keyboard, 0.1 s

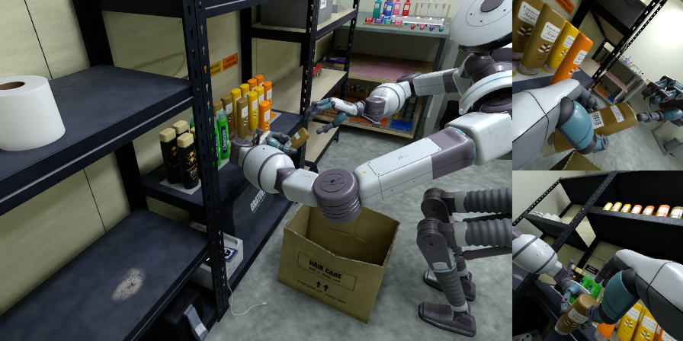R 237 576 1202, -80 59 -12, -59 -81 -8, 55, tips 21 20 153, 30 96 154, 6 96 154. L 139 670 1189, 93 34 14, 14 0 -99, 56, tips 21 -21 153, 29 -97 155, 6 -97 155. Base. Camera 1339, 0 55 83, 100 0 0

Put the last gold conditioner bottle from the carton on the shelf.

R> a2 f1 L> x15
